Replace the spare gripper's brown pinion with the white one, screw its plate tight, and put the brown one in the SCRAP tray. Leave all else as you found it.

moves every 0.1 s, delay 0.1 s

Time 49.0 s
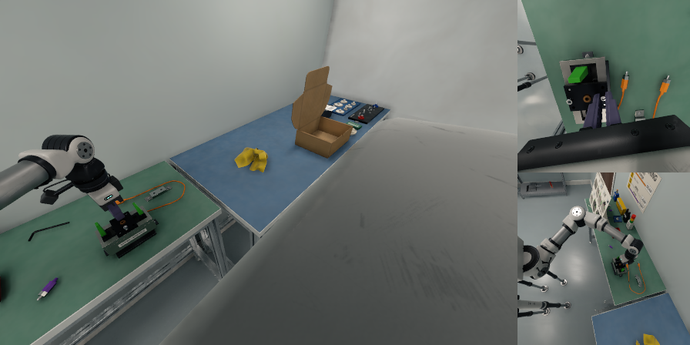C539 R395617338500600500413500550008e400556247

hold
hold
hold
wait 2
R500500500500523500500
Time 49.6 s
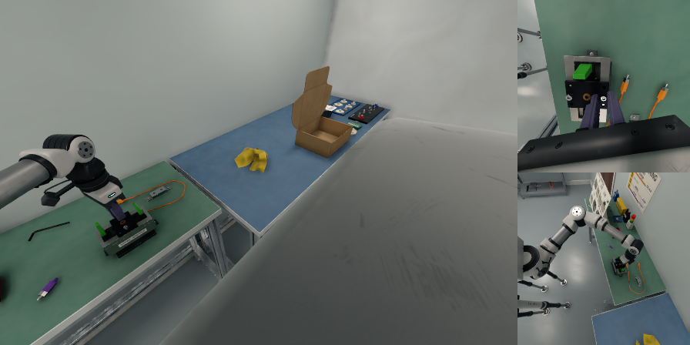C539 R395617338500600500411500545015e401555248

R500500500500546500500
R500500500500560500500
R499500500500561500500e496515498
R500500500500561500500
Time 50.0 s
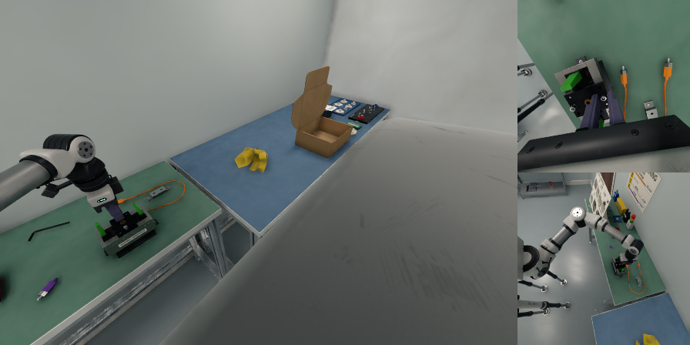C539 R395617338500600500453500588015e399559247

R500500500500560500500
R500500500500560500500
R500500500500561500500
R500500500500561499500
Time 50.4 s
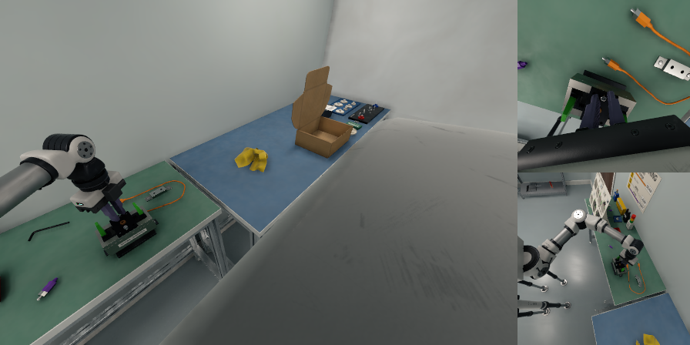C539 R395617338500600500523500597015e399562247

R500500500500560499500
R500500500500560500500
R500501500500560500500
R500500500500561500500
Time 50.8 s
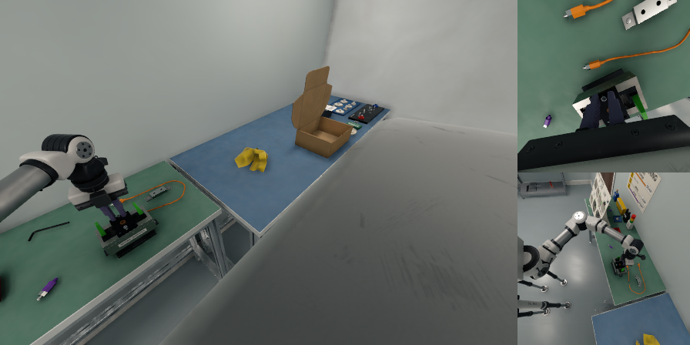C539 R395617338500600500592500538015e398566247

R500500500500561500500
R500500500500561500500
R500500500500560500500
R500500500500560500500
